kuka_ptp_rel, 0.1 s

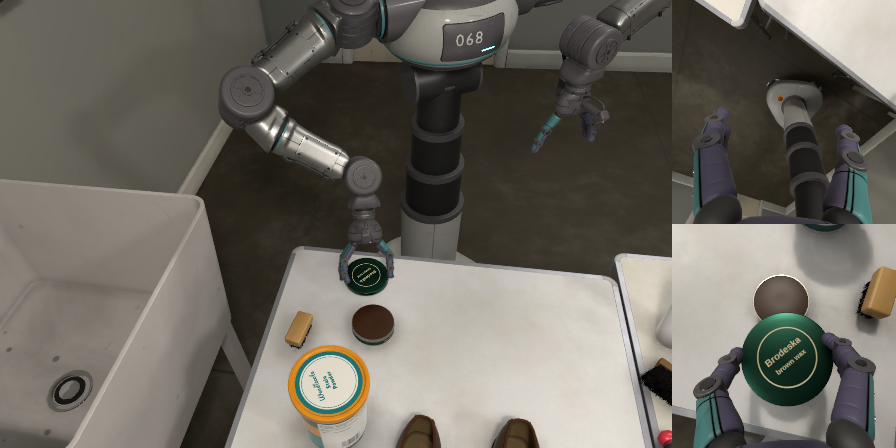R joints 67 67 70 119 20 59 3, 320 -264 66, 53 -14 -84, -19 -98 5, 67, tips 0 -39 97, 8 36 98, -8 43 97. L joints 119 32 59 122 104 66 -10, 276 97 220, 0 0 -100, 0 -100 0, 83, tips 0 50 96, 8 -49 97, -8 -49 97. Torso joints 323. Camera 868 -416 766, -69 13 -71, 27 96 -8

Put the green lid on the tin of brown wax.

R: PTP_REL {A1 0.14, A2 -0.05, A3 0.02, A4 0.02, A5 0.18, A6 0.07, A7 -0.09}
R: GRIP(52.6)
